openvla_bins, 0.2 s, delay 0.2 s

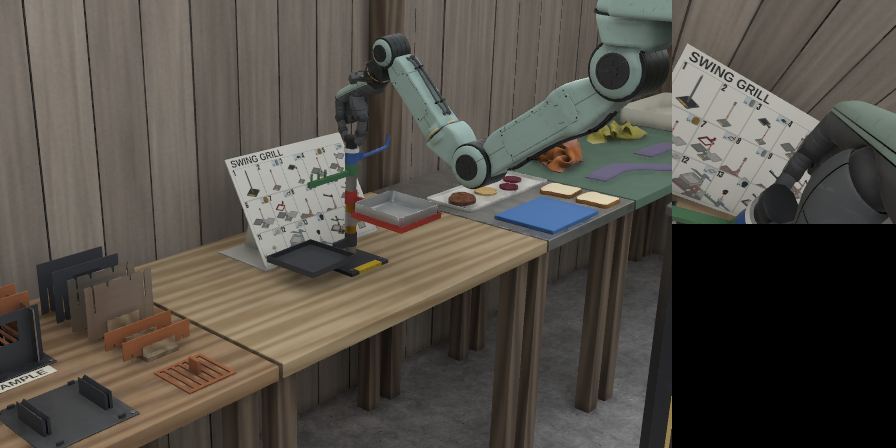R 37 -219 2288, -3 93 36, -56 -31 77, 21, tips 18 26 148, 21 78 150, 8 54 76, -13 52 68. Base. Camera 887, 0 -94 -33

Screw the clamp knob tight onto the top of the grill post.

129 128 128 128 191 151 11 129 128 128 128 128 128 128 128 128 128 128 128 128 128 128
